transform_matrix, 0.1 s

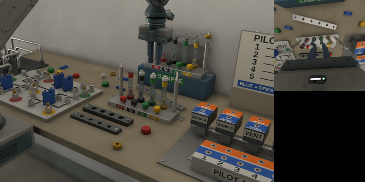R 545 -340 1035, 1 -1 -100, 0 -100 1, 20. Base. Camera -357 -849 1369, 77 49 -40, 55 -83 3
matrix: 1.000 0.000 0.012 0.545 0.000 -1.000 -0.010 -0.340 0.012 0.010 -1.000 1.035; gripper: 0.020
base: 0.000 0.000 0.000

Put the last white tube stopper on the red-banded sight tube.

matrix: 1.000 0.000 0.010 0.564 0.000 -1.000 -0.009 -0.290 0.010 0.009 -1.000 1.023; gripper: 0.022
